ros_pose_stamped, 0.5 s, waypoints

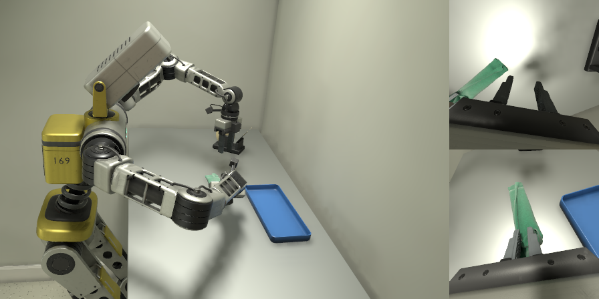R 428 -24 31, 1 77 -64, 100 -2 0, 15. L 478 214 98, -4 -4 -100, 74 67 -5, 45. Base. Camera 135 -1322 795, 20 89 -41, 98 -18 9
right_pose: {position: {x: 0.4283, y: -0.0243, z: 0.0310}, orientation: {x: -0.646, y: -0.635, z: -0.302, w: 0.297}}
right_gripper: {position: 0.0147}
left_pose: {position: {x: 0.4777, y: 0.2136, z: 0.0975}, orientation: {x: -0.404, y: -0.915, z: 0.025, w: 0.009}}
left_gripper: {position: 0.0448}
base: {forward: 0.0000, left: 0.0000, turn_left: 0.000}

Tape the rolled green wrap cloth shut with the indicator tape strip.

right_pose: {position: {x: 0.4284, y: -0.0242, z: 0.0298}, orientation: {x: -0.646, y: -0.635, z: -0.301, w: 0.297}}
left_pose: {position: {x: 0.5341, y: 0.2889, z: 0.1335}, orientation: {x: 0.004, y: -0.999, z: 0.053, w: 0.001}}
base: {forward: -0.0005, left: 0.0000, turn_left: 0.000}
